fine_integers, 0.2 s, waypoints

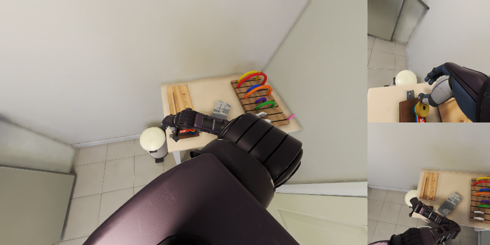R 354 -164 48, 0 0 -100, 96 30 0, 31, tips 16 19 104, 20 62 105, 6 62 106, -8 34 55, -18 33 50. Base. Head -40 62. Camera 99 -43 629, 36 -31 -88, -65 -76 0
35438,-16403,4798,18640,25276,-13,3066,1552,1880,10398,1986,6185,10538,564,6229,10569,-814,3384,5498,-1835,3298,4952,0,0,0,-7038,10768

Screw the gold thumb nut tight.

36153,-17509,4782,18621,25283,-13,3020,1152,1980,10398,1986,6179,10540,567,6223,10573,-816,3409,5539,-1802,3322,4874,-3,-7,-4,-7030,10766
